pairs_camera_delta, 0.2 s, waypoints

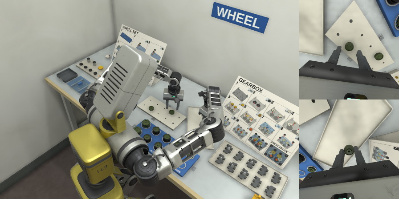R 312 118 1313, 0 73 68, 78 -43 46, 31. L 133 44 1393, 0 73 68, -99 -9 10, 49. Base. Camera 1045, 0 -73 -68

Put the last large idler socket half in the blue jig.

R: position x=-22 y=+5 z=-43 rotation rx=-0.2 ry=-0.1 rz=+0.2 grip=-31 | L: position x=+0 y=+0 z=+0 rotation rx=+0.0 ry=+0.1 rz=+0.0
